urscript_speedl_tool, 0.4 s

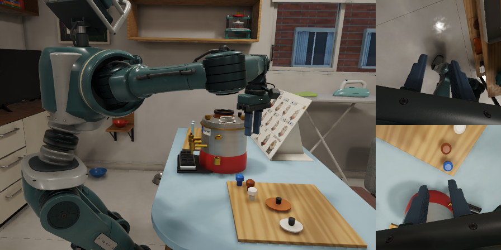R 211 228 867, 1 100 1, -78 1 -62, 30. L -263 236 1467, 0 100 0, 83 0 -56, 34. Base. Camera 428, 0 24 97, 100 -2 0

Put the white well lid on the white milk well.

speedl(in_tool([0.234, 0.105, 0.068, 0.00, 0.00, 0.00]), a=5) # right
rq_move(184) # right
speedl(in_tool([0.000, 0.000, 0.000, 0.00, 0.00, 0.00]), a=5) # left
rq_move(175) # left
set_base([0.000, 0.000, 0.000])
